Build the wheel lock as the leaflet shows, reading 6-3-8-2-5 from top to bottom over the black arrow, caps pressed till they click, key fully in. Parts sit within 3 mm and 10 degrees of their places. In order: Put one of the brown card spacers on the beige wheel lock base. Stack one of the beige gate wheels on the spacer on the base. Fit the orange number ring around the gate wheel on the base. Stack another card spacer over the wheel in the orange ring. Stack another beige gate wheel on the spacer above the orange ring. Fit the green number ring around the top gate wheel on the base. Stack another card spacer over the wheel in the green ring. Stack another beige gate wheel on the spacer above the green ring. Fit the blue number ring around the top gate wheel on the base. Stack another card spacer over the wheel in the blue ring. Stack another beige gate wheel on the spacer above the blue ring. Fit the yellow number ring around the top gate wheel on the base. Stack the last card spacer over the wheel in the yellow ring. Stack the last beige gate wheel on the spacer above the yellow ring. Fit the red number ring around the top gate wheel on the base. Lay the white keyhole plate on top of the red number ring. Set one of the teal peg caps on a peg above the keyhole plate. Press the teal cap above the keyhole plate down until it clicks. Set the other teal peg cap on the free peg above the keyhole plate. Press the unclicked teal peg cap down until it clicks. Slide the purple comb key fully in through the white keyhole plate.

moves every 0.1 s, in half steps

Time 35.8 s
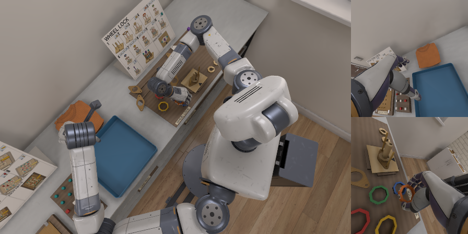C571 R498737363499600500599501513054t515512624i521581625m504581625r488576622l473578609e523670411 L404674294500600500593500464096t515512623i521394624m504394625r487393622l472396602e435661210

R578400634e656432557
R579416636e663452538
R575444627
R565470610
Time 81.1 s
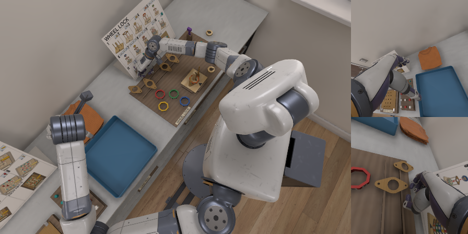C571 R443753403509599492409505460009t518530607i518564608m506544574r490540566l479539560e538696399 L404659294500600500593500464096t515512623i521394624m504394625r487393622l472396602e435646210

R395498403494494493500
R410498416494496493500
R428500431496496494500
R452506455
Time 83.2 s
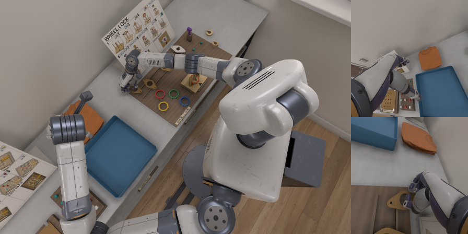C571 R422756383514598489411508456008t518531606i518563608m506544574r490540566l479539560e515696386 L404659294500600500593500464096t515512623i521394624m504394625r487393622l472396602e435646210

R501512498
R503512499
R500508500
R500506500
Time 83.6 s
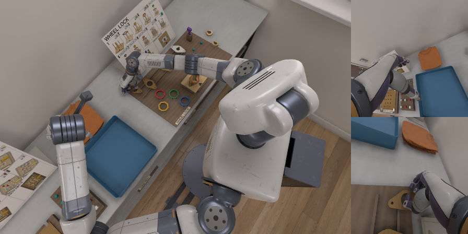C571 R423758383514598489411508456008t518531606i518563608m506544574r490540566l479539560e514697385 L404659294500600500593500464096t515512623i521394624m504394625r487393622l472396602e435646210

R500504500
R503504499
hold
R500502500
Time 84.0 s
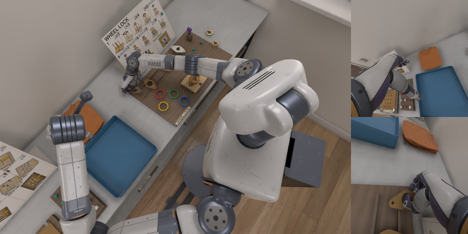C571 R423759382514598489411508456008t518531606i518563608m506544574r490540566l479539560e515697385 L404659294500600500593500464096t515512623i521394624m504394625r487393622l472396602e435646210

hold
hold
Ri500498500
Rt499504500i500495500
Ri500495500
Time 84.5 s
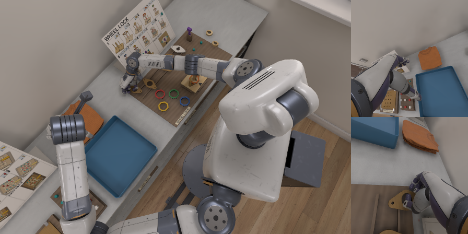C571 R423759382514598489411508456006t518532607i518561608m506544574r490540566l479539560e514697385 L404659294500600500593500464096t515512623i521394624m504394625r487393622l472396602e435646210

Rt500504500i501495500
Ri501494500
Rt500502500
Rt500498499i500499499
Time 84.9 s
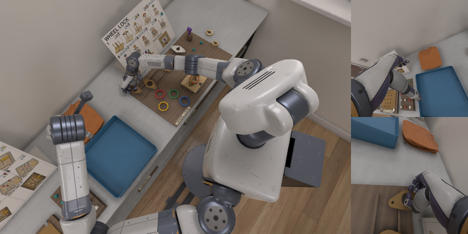C571 R422759382514598489411508456000t517535607i519556609m506544574r490540566l479539560e514697385 L404659294500600500593500464096t515512623i521394624m504394625r487393622l472396602e435646210

Rt500501498i500497497m500500499r500500499l500500499
Rt501503497i501496496m500500497r500500497l500500497
Ri501496498l501500497
Ri501495498m500500497r500500497
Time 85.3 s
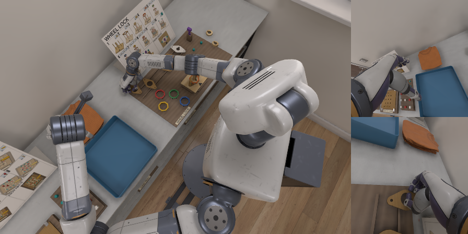C571 R423759382514598489411508456000t518535606i519555607m506544572r490540563l479539557e514697385 L404659294500600500593500464096t515512623i521394624m504394625r487393622l472396602e435646210

Rm500500497r500500497l501500497
Rt500504499m500500497
Rm500500497r500500497l500500498
Rt500504498m500500497r499500497l500500498
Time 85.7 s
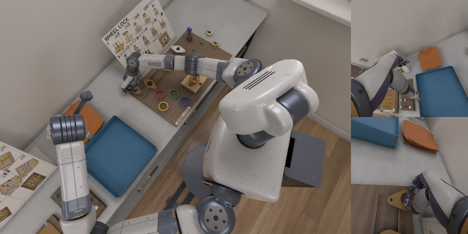C571 R423759382514598489411508456000t518535606i519555608m506544568r491540560l480539555e514697385 L404659294500600500593500464096t515512623i521394624m504394625r487393622l472396602e435646210

R500494500
R503490499502500501500m500500497r500501498l500501498
R512482492505500504500e532504521
R527482484509502510500e559514531
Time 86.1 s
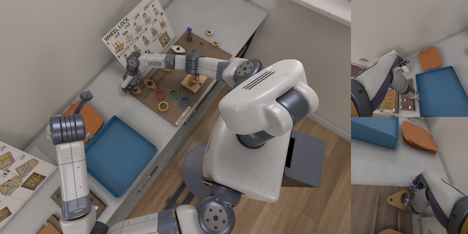C571 R423758382513599490411508456000t518535606i519555608m506544565r490541558l479540552e516697386 L404659294500600500593500464096t515512623i521394624m504394625r487393622l472396602e435646210

R541482472512504516500m500501498r499501499l500501499e585522536
R546486466515506520500e590524529
R537496471512504516500
R524506480508504512500r500501499l500501499
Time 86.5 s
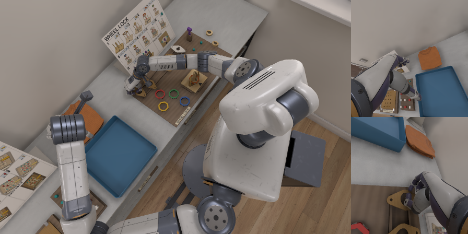C571 R430755377502600499409501459000t518535606i519555608m506545563r490541557l478541551e531701392 L404659294500600500593500464096t515512623i521394624m504394625r487393622l472396602e435646210

R510514491
R503514497
R500510500
R500506500
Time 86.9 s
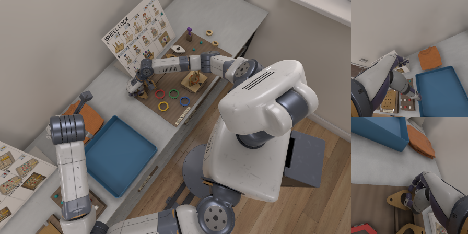C571 R431757376500600500408500460000t518535606i519555608m506545563r490542556l478542551e534702392 L404659294500600500593500464096t515512623i521394624m504394625r487393622l472396602e435646210

hold
R500502500
hold
hold
Rt499504498r500501500
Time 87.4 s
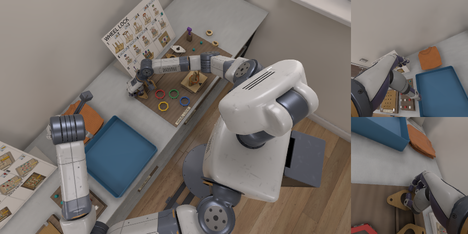C571 R431758376500600500408500460000t518535606i519555608m506545563r490542556l478542551e534702392 L404659294500600500593500464096t515512623i521394624m504394625r487393622l472396602e435646210

Rt499502499i500498499
Rt500499500i500501500r500499500
Rt501497500i500502500r500499500
Rt501495502i500505500
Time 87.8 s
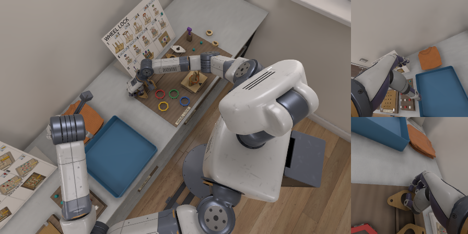C571 R432758376500600500408500460002t518533606i519556608m506545563r490542556l478542551e534702392 L404659294500600500593500464096t515512623i521394624m504394625r487393622l472396602e435646210

Rt500496500i499508500m500499503r500499502l500499502
Rt499498500m500499506r500499503l500499503
Rt499500499r500499507l501498506
Rm500500506l500500504
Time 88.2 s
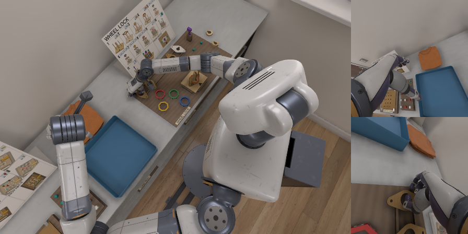C571 R431758376500600500408500460009t518530606i518563608m506544568r490541560l478540554e534702392 L404659294500600500593500464096t515512623i521394624m504394625r487393622l472396602e435646210

R500498500m500500506l500500502
Rr500500502l500500502
R500490500r500500502
R500480500m500500501r500500502
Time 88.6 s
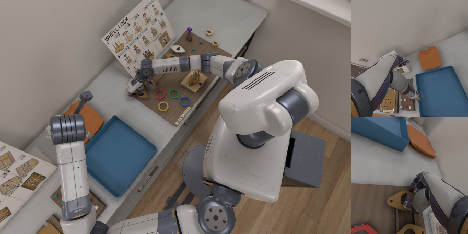C571 R432757376500600500408500460009t517530606i518564608m506544573r490540564l478540558e534702392 L404659294500600500593500464096t515512623i521394624m504394625r487393622l472396602e435646210

R500470500r500500502l500500501
R500466500
R500472500l501500501
hold
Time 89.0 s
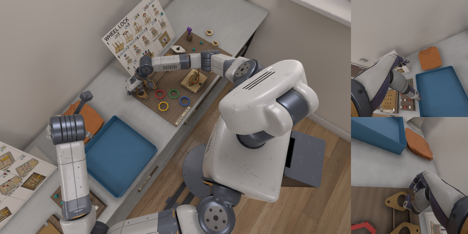C571 R432751376500600500408500460009t517530606i518564608m506543574r490540566l478540559e534701393 L404659294500600500593500464096t515512623i521394624m504394625r487393622l472396602e435646210

hold
Rl500499501
hold
R500500500
Rt501497505i499505507m500500505r500499501
Rt500485515i498518516m499504523r499499515l501498506
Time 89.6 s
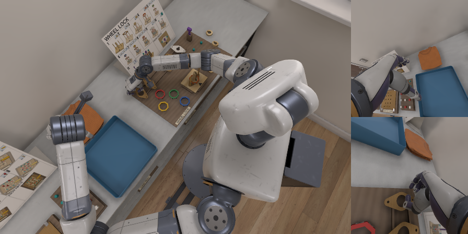C571 R432751376500600500408500460012t518528609i517567613m506543577r490540567l479539560e534701394 L404659294500600500593500464096t515512623i521394624m504394625r487393622l472396602e435646210

Rt500472518i500532516m498526544r498512541l501502528
Rt499467512i503531508m498550543r497547552l497527546
Rt499474502i505519500m499557525r498567536l491561536
Rt498486498i504509498m500532508r500547513l491558514
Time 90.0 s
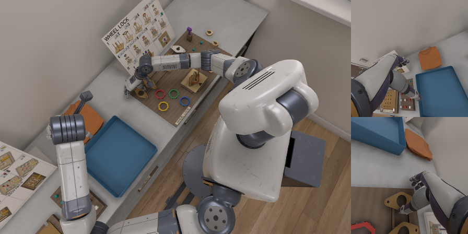C571 R432751376500600500408500460092t517492624i520601626m504597626r487593623l473581610e534701394 L404659294500600500593500464096t515512623i521394624m504394625r487393622l472396602e435646210

Rt498493498i502504499m500517500r500524499l498534496
Rr500508499l501512495
Rl501507496
R502498501500498500500t500508501i500496501m500496499r500496500l500495502
